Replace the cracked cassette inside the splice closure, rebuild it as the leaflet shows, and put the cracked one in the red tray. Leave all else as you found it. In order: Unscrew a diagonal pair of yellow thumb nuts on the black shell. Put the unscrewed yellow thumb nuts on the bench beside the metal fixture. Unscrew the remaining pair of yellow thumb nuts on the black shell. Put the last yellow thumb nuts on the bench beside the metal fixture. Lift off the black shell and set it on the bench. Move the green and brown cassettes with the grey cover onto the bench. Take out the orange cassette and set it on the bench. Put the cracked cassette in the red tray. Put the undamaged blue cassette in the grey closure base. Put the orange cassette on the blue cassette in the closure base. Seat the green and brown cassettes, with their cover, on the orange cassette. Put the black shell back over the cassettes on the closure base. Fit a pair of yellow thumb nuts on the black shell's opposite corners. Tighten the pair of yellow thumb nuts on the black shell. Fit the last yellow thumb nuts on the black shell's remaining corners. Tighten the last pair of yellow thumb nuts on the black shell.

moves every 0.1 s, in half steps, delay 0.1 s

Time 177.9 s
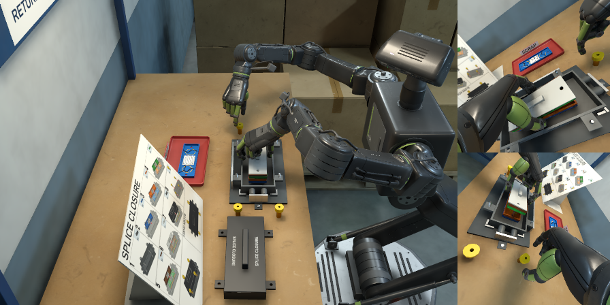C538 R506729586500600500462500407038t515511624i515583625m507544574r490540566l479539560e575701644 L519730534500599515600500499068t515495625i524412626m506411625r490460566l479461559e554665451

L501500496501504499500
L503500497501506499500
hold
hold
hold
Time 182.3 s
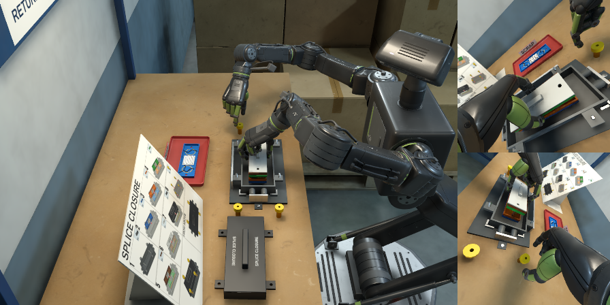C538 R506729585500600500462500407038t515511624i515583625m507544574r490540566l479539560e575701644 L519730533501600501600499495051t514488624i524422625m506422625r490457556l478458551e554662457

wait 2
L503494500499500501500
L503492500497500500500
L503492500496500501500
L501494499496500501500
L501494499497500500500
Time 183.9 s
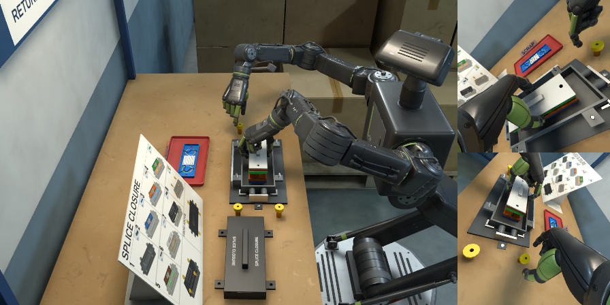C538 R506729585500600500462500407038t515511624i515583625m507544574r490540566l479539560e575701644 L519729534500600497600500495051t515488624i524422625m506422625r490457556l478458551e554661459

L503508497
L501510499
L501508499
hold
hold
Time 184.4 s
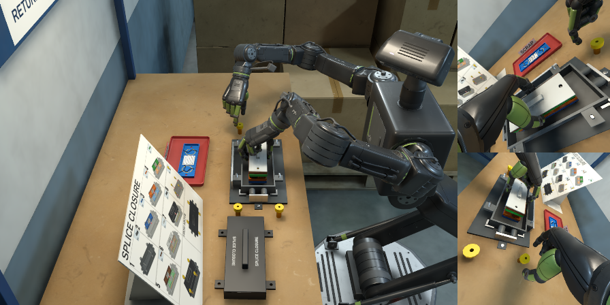C538 R506729585500600500462500407038t515511624i515583625m507544574r490540566l479539560e575701644 L519731534500600497600500495051t515488624i524422625m506422625r490457556l478458551e554662460

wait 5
L500500497500498500500
L500504497
L500506497500498500500
L500506497t501476496m500511497
L501506499
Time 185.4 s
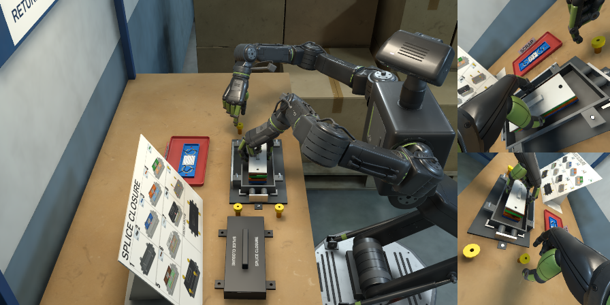C538 R506729586500600500462500407038t515511624i515583625m507544574r490540566l479539560e575701644 L519732534500600497600500496051t515488625i524422625m506422625r490457556l478458551e553663460

L503508497
hold
hold
hold
hold
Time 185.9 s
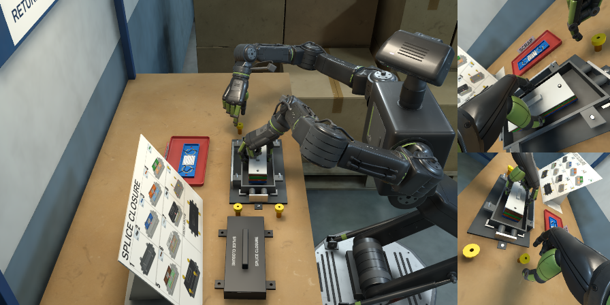C538 R506729585500600500462500407038t515511624i515583625m507544574r490540566l479539560e575701644 L519734534500600497600500496051t515488624i524422625m507422625r490457556l478458551e553663460

Lt502477496
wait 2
L501500499t501488499i499505500m500506499
Lt499500500i500501500m500501500
Lt500502500i500498500m500498500
Lt500504500i500496500m500496500
Lt500504500i500494500m500493500r500501502l500501501
Lr500504503l501503503
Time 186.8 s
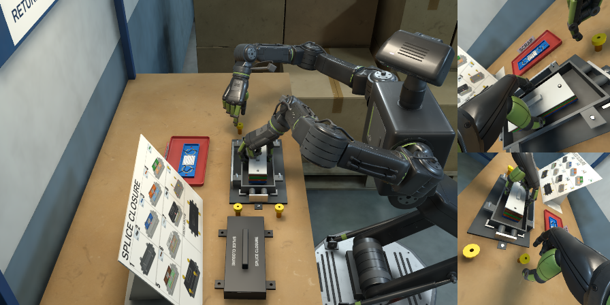C538 R506729585500600500462500407038t515511624i515583625m507544574r490540566l479539560e575701644 L519734534500600497600500496056t514491624i524420625m507420626r490457556l478458551e553663460

Lt501500500r500501505l501502505
Lr500501503l500501503
L500498497m499497500r500499505l500500502
Lt500499500m499496500l500500502
L501494499t500499500r500499503
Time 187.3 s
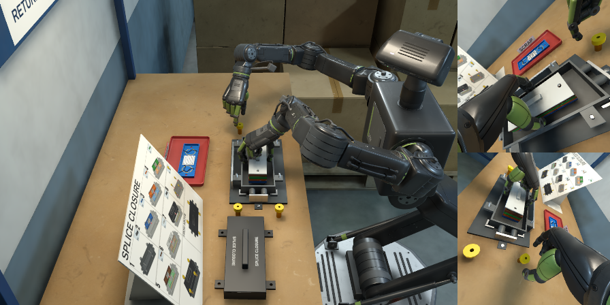C538 R506729586500600500462500407038t515511624i515583625m507544574r490540566l479539560e575701644 L519734534500600497600500496061t515492624i524415625m507417625r490459561l478461555e553663460

L504486499r500500502
L506478503503500500500m500497500l501500502
L504476510m501500500
L504480518503502500500m501502500r500501501
L505490530l500500501
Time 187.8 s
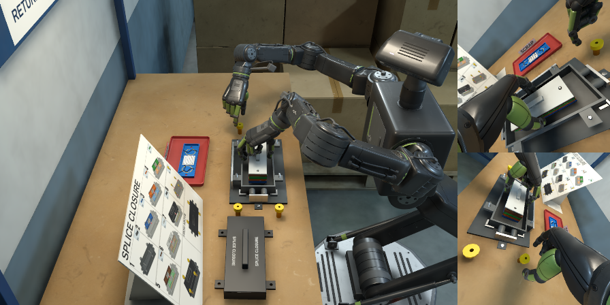C538 R506729585500600500462500407038t515511624i515583625m507544574r490540566l479539560e575701644 L519730535500600499600500496063t515492624i524415625m506413625r490459565l479461558e554662461

L505496532r500501501e498496534
L503500528e499496533
L502498518
L500498506
L499498499
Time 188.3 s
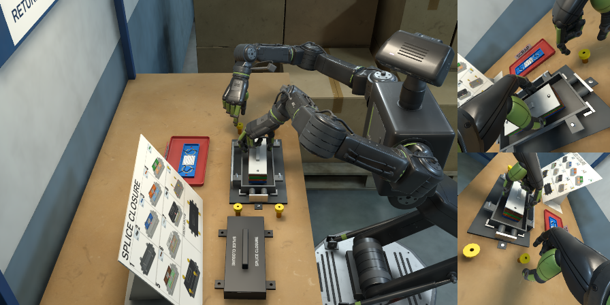C538 R506729586500600500462500407038t515511624i515583625m507544574r490540566l479539560e575701644 L520729543500600499600500496062t515492624i524415625m507415625r490460566l479461559e553661467

L497498497
L497498497
L499498499
L499498499
hold
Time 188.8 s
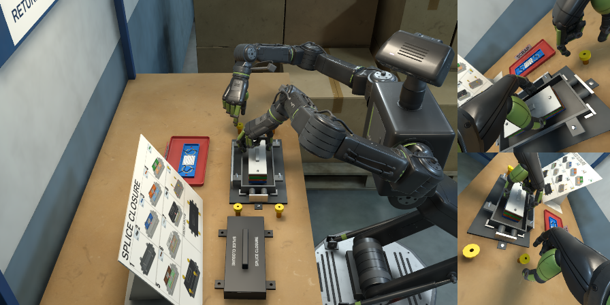C538 R506729585500600500462500407038t515511624i515583625m507544574r490540566l479539560e575701644 L519729542500600499600500496062t515492624i524415625m507415625r490460566l479461559e553662467

hold
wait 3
L501476499
L501456496
L500444477
L498444456
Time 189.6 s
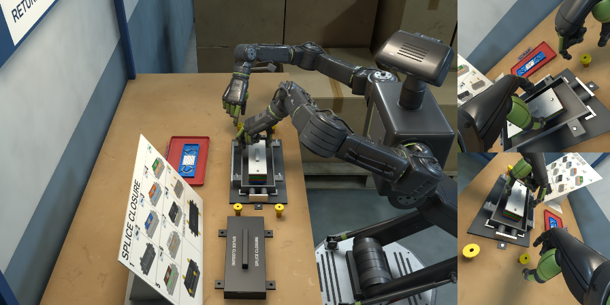C538 R506729586500600500462500407038t515511624i515583625m507544574r490540566l479539560e575701644 L518724542500600499600500496062t515492624i524415625m507415625r490460566l479461559e555659465

L494464427e522488432
L491490404e523502413
L489502394e526514405
L490502393e530520406
L489502394e534524408
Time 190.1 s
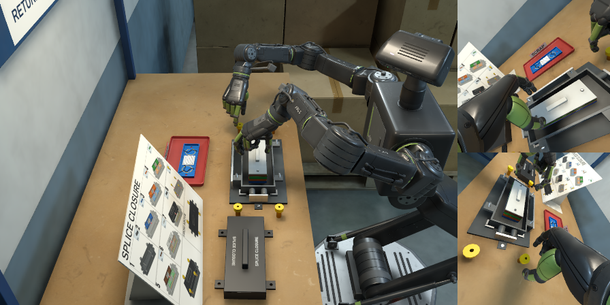C538 R506729585500600500462500407038t515511624i515583625m507544574r490540566l479539560e575701644 L516718519500600499600500496062t515492624i524415625m507415625r490460566l479461559e562660442

L489502394e540526413
L490502395
L490504395
L489504394
L490504395e553536434
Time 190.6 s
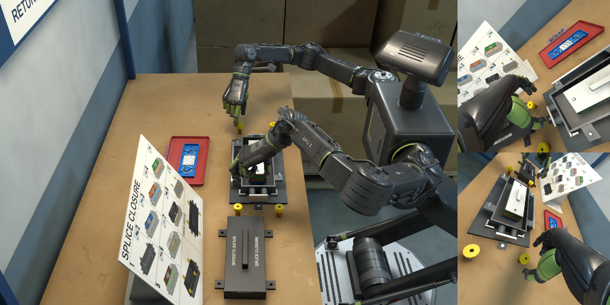C538 R506729585500600500462500407038t515511624i515583625m507544574r490540566l479539560e575701644 L512719491500600500600500495062t515492624i524415625m507415625r490460566l479461559e574669419

L490502395e556534440
L490500395e555538447
L490502395e553538454
L490504395e549538461
L490502398e546534467
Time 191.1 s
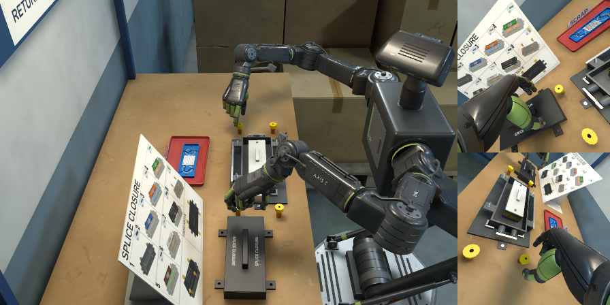C538 R506729585500600500462500407038t515511624i515583625m507544574r490540566l479539560e575701644 L509721462500600500600500495062t515492624i524415625m507415625r490460566l479461559e588680405

L492506405
L494518435
L497528466
L500518489
L501504499
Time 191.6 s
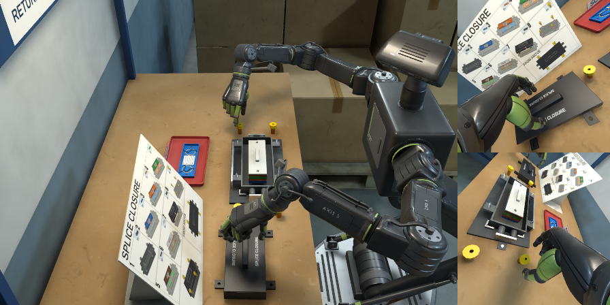C538 R506728585500600501462500407038t515511624i515583625m507544574r490540566l479539560e575701644 L507725444501600500600499495062t515492624i524415625m507415625r490460566l479461559e594686401

hold
hold
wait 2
L501496504500502500500
L503496506
hold
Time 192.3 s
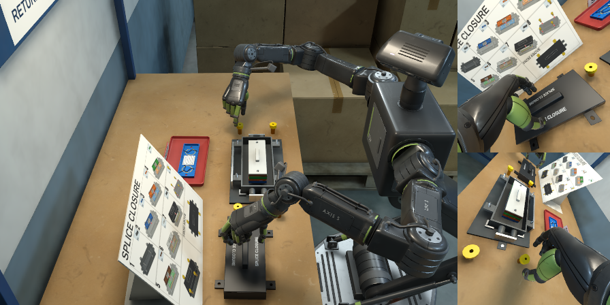C538 R506728585500600501462500407038t515511624i515583625m507544574r490540566l479539560e575701644 L507725445501600500600499494062t515492624i524415625m507415625r490460566l479461559e594686401

hold
hold
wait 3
L500518500t500488500i500512500m500512500
L499536499
L499542499t500489500i500512500m500512500
